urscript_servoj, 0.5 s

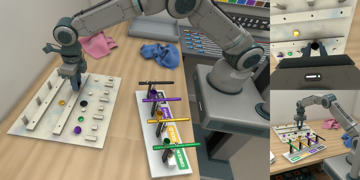R joints -19 53 -8 64 7 63 11, 693 176 853, 1 1 -100, 1 -100 -1, 27. Torso joints 453. Base. Camera 441 654 1341, 3 -72 -70, -99 -13 9
servoj([-0.3390, 0.9274, -0.1372, 1.1193, 0.1284, 1.0946, 0.1914])
rq_move(192)
set_torso([0.453])
set_base([0.000, 0.000, 0.0000])

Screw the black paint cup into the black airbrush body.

servoj([-0.3310, 0.8606, -0.1124, 1.1521, 0.0987, 1.1270, 0.0840])
rq_move(255)
set_base([0.000, 0.000, -0.0004])
